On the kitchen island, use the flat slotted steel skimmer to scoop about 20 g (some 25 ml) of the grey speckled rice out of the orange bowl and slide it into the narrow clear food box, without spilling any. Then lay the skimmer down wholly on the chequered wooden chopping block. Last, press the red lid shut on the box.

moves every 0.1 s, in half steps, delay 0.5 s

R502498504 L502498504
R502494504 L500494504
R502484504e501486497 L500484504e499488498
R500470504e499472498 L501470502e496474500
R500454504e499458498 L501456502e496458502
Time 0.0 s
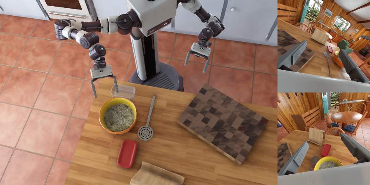C562 R424818410519529406403490477104e360803512 L545847460465507407409475532104e593886564

R500444504e501450497 L500446504e503448496
R502438504e502448495 L500440504e509442491
R502444504e502450495 L502444504e506448493
R502452504e500454496 L502452504e501454497
R501454502e501456497 L502456504e498458501
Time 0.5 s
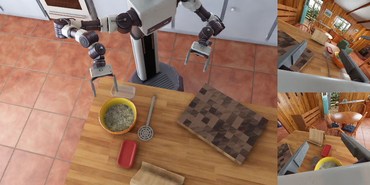C562 R424814410519529406403490477104e360800512 L545843460465507407409475532104e594883564

R500454504e501456497 L500454504e500456500
R500450504e501456497 L502452504e501454497
R500452504e501458497 L502454504e499456498
R502454504e500456496 L501454502e500456500
R502456504e500456496 L499456503e498456501
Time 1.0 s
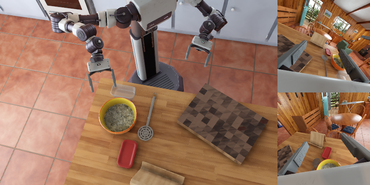C562 R424801410519529406403490477104e360788512 L545830460465507407409475532104e595870563

R502454504e501454497 L502454504e498456501
R502458504e499456498 L502458504e493462503
R500468504e499464498 L500468504e488472508
Re499482498 L500484504
hold
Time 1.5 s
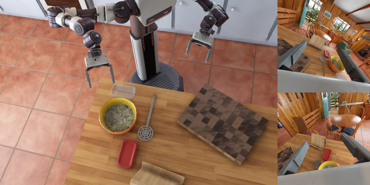C562 R424789410519529406403490477104e360777512 L545819460465507407409475532104e595859563

R502498504
hold
hold
hold
R504504500500500500460
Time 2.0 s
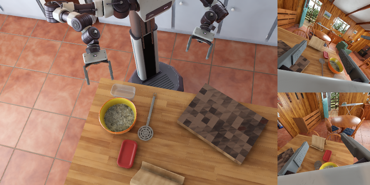C562 R424782410519529406403490477104e359767512 L545812461465507407409475532104e593851564

R508514494500502500460
R518532481502504499460
R525550468504506498460
R532568456504508498460
R537580447505510497460
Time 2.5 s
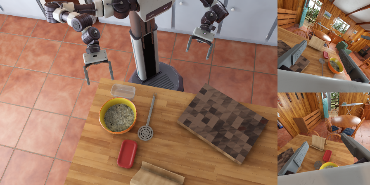C562 R424782410519529406403490477104e359767512 L545812460465507407409475532104e593851564

R541586446505512497460
R541588446506512499468
R542588447506512499500
R542588447506510499500
R542590449505510497500
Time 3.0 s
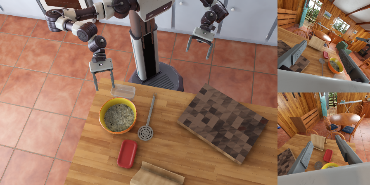C562 R429794402516531406402492481064e362770501 L545812460465507407409475532104e593851564

R542592452505512497500
R543596464505512497500
R545598474505512497500
R545600492505512497500
R546600509505512497500
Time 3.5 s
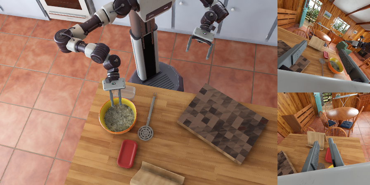C562 R440817387507537407401494490028e373785477 L545812460465507407409475532104e593851564

R546600527505512497500e551556476
R544596541505512497500e547546478
R539592555505512497500e544532477
R537590564506512499500e548524471
R536584567506510499500
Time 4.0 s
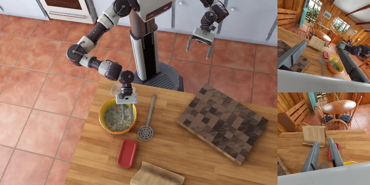C562 R450842379499542409400497500028e385802465 L545812460465507407409475532104e593851564

R538586571505510497500
R536588572505510497500
R535590574505510497500
R533590575508510498500
R532586573506510499500
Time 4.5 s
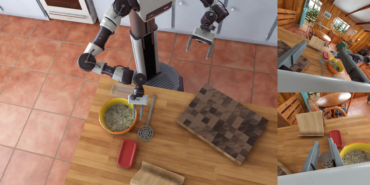C562 R460866391490547412401498511028e396812460 L545812460465507407409475532104e593851564

R528574564506510499500
R525560553504508498500
R517542536504506498500
R512526525
R504512514
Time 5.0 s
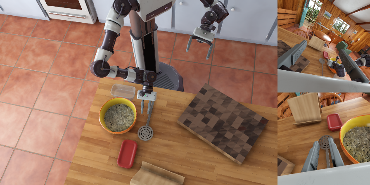C562 R469888408484551416402500519028e412820454 L545812460465507407409475532104e593851564

hold
hold
hold
hold
hold
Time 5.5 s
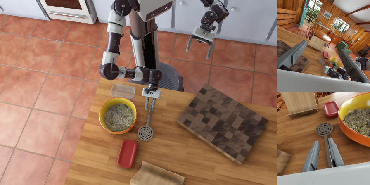C562 R474900418480554418403500524028e422830456 L545812460465507407409475532104e593851564

R499496503
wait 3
R498506501498500501500
R499516498496500502500
R497534495490500502500
R498546490486502502500
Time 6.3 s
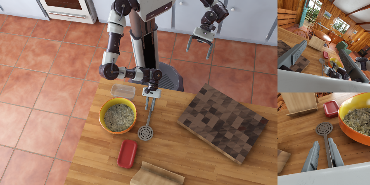C562 R474900418480554418403500524028e422830456 L545812460465507407409475532104e593851564

R497552488484500503500
R498552490486500504500
R497540495490500502500
R497530499
R496520502
R499516503
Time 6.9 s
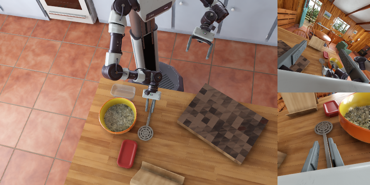C562 R474907416479549415403500524028e429831454 L545812460465507407409475532104e593851564

R499510503
hold
hold
hold
hold
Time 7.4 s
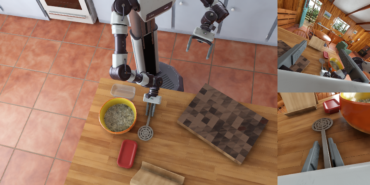C562 R473917414478542412403500524028e438835455 L545812461465507407409475532104e593851564

R499502503500500500472
hold
hold
hold
hold
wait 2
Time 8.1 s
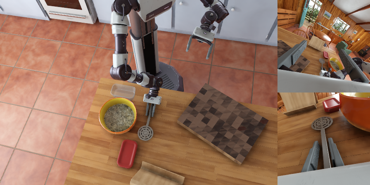C562 R473918414478542412403500524028e438836456 L545812461465507407409475532104e593851564

hold
hold
hold
R498496501502498499500
R496486502504496500500
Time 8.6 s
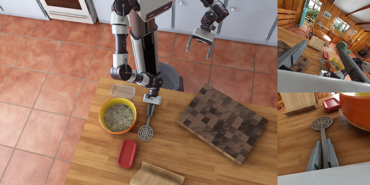C562 R473918415478541412403500524015e439836456 L545812461465507407409475532104e593851564

R493470503506492499500
R486448504509488500500
R481428502513482500500
R478410499518478500500
R475402498520474500500
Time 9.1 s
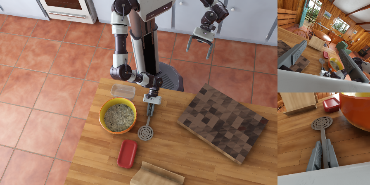C562 R473918415479542412403500524015e438836456 L545812460465507407409475532104e593851564

R474396497522474499500
R477400498522474499500
R475406498519474498500
R468414502517474499500e399462549
R449424513516474501500e399446558
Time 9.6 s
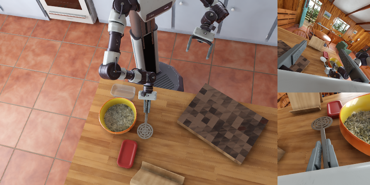C562 R470902415491553416400498509015e425821450 L545812460465507407409475532104e593851564

R426442530515476504500
R414462547510478502500
R407480557507480501500
R401492562505482502500
R403494561505482502500
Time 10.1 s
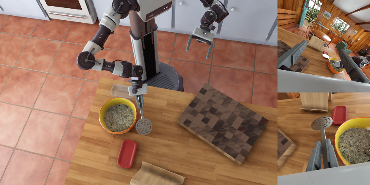C562 R463880415511567426401500486015e396805458 L544812461465507407409475533104e593851564

R406496559504482503500
R405498557504482503500
R404498558505482502500e471436589
R404498558505484502500
R416498552504486500500
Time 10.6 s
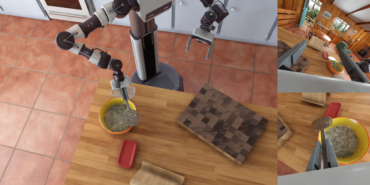C562 R440874427521574436405499469015e370789481 L544812461465507407409475533104e593851564

R433498545504488503500
R454498530503492501500
R472498520503494501500
R487498510
hold
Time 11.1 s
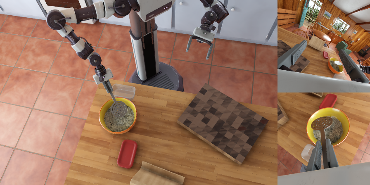C562 R417874441529577443411500454015e361772503 L545812460465507407409475532104e594851564

hold
hold
hold
hold
R502498504
